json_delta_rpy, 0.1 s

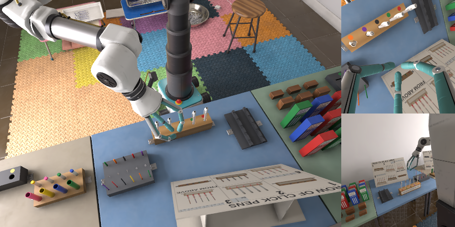R 539 -284 959, 26 36 -90, 89 28 37, 15, tips 0 -14 200, 12 7 200, -12 7 200. Camera 827 -406 1556, -50 20 -84, 43 90 -4

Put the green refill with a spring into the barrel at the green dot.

{"arm": {"position": {"x": 4.0, "y": -12.0, "z": -1.9}, "rotation": {"roll": -3.6, "pitch": 1.4, "yaw": 4.4}, "grip": 0.09}}
